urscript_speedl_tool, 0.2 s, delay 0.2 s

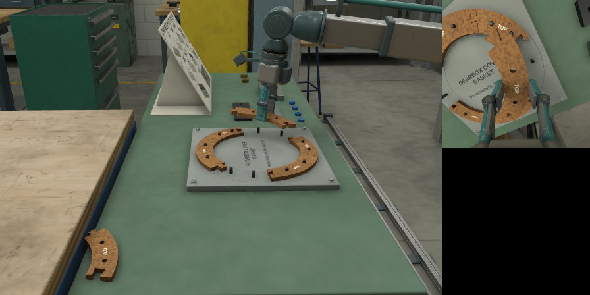R 114 381 1052, -10 99 2, 46 3 89, 42. Base. Camera 473, 0 42 91, 100 0 0

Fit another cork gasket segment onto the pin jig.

speedl(in_tool([-0.001, 0.019, 0.054, -0.01, -0.02, -0.04]), a=5)
rq_move(169)
set_base([0.000, 0.000, 0.00])
